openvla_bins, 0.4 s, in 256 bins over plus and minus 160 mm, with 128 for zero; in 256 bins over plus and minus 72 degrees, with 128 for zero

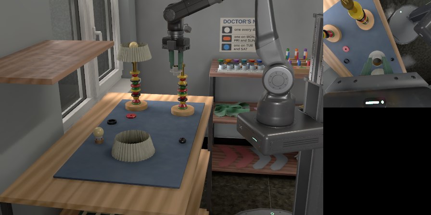R 61 -176 1700, 2 94 33, 83 17 -53, 29. Base. Camera 699, -2 -94 -34

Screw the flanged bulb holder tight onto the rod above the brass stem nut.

144 86 191 128 107 121 49 128 128 128
